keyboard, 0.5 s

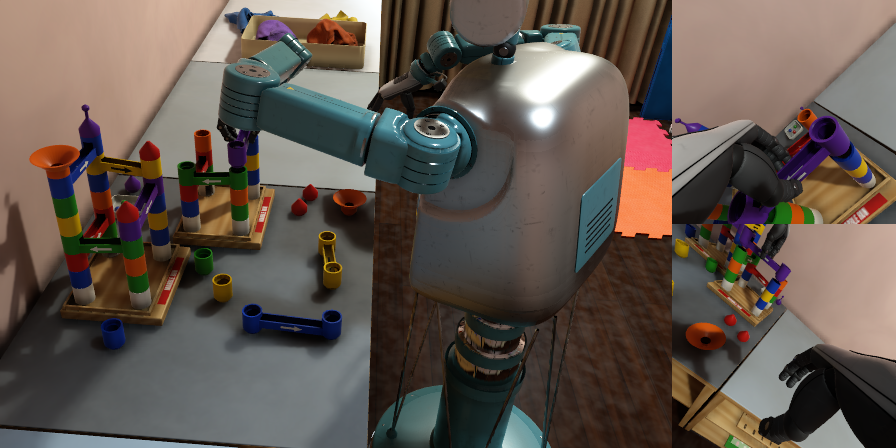R 169 764 1553, 0 100 0, -99 0 16, 57, tips 15 11 124, 21 82 126, 4 83 126. L -173 703 1341, 0 100 0, 100 0 -6, 20, tips 16 -28 124, 21 -62 126, 4 -63 126. Base. Camera 1663, 2 57 82, 100 -4 0

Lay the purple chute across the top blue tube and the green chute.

L> f13 x15
